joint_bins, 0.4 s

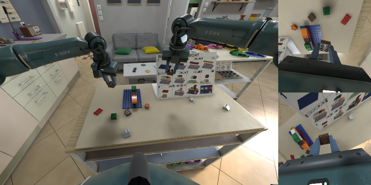R joints 111 26 -105 72 -80 84 -123, 594 -167 251, 21 -4 -98, -24 -97 -1, 30. L joints 101 34 -95 87 -88 82 -140, 551 146 203, 20 -6 -98, 24 97 -1, 30. Torso joints 347. Base. Head 0 40. Camera 114 0 504, 76 0 -64, 0 -100 0

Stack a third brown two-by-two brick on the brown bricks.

128 128 128 128 128 128 128 0 128 128 128 128 128 128 128 0 128 140 99 167 128 128
